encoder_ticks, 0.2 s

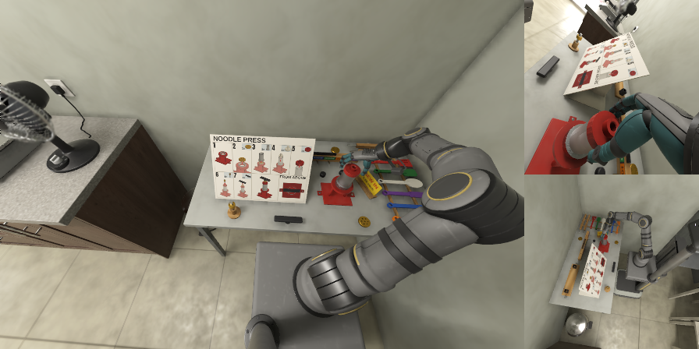R joints 67 33 38 92 18 66 -104, 446 -169 198, 0 0 -100, 46 89 0, 68, tips 13 -1 105, 18 79 105, 3 79 106. Torso joints 574. Base. Head 3 54. Camera 12 161 737, 59 3 -81, 5 -100 0
2808,2428,2485,3091,2258,2795,869,68,13,-1,105,18,79,105,3,79,106,574,0,0,2048,2081,2663

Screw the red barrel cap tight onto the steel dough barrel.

2716,2565,2500,2889,2100,3046,677,68,12,-1,105,18,79,105,3,80,106,574,0,0,2048,2080,2662
